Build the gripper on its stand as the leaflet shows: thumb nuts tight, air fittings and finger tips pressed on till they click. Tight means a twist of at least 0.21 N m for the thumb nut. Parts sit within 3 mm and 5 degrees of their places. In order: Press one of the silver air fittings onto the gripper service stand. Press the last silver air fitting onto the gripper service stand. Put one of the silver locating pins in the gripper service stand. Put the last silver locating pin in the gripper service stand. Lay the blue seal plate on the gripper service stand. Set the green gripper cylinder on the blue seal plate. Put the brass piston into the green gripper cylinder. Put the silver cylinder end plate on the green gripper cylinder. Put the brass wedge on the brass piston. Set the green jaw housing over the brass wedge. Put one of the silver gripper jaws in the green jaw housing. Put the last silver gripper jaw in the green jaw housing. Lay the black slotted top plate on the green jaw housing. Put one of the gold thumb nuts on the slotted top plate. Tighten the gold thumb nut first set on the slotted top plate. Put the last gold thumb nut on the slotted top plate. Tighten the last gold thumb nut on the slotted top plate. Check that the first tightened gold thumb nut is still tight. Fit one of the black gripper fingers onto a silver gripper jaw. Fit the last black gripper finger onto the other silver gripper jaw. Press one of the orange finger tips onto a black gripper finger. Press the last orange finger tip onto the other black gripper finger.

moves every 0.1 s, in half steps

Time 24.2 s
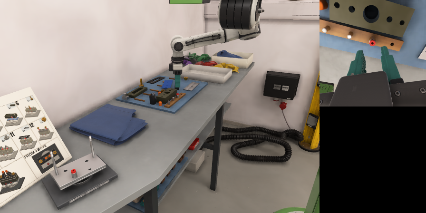C525 R524616563500600500506500600031e603538537

hold
hold
R500508500
R500520500
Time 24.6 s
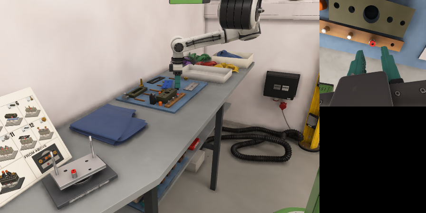C525 R524617563500600500506500600031e603538537

R498540499
R498554499
R498554499
R500546500
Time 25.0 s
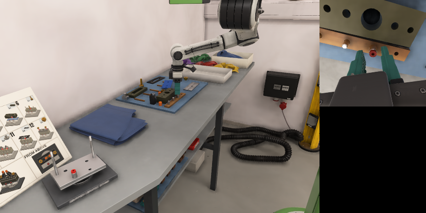C525 R523628562500600500506500600031e601544536

R500534500
R500522500
hold
R502502501
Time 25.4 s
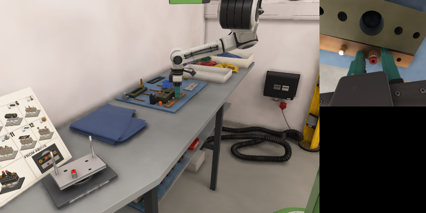C525 R523632563500600500506500600031e600548535

hold
R500500500500500500469
R500498500
hold
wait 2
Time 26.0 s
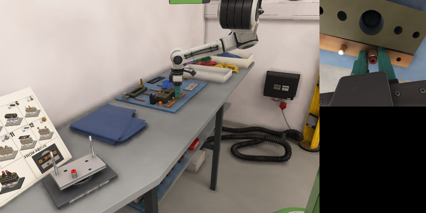C525 R523632563500600500506500600017e601547535

hold
hold
hold
R500494500
R500484500
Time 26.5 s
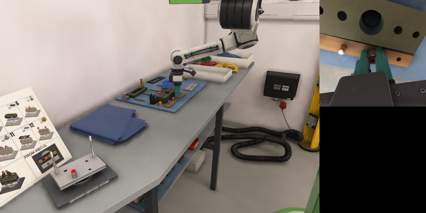C525 R523632563500600500506500600015e601547535

R500468500
R500452500e508468508
R501440498
R500430500
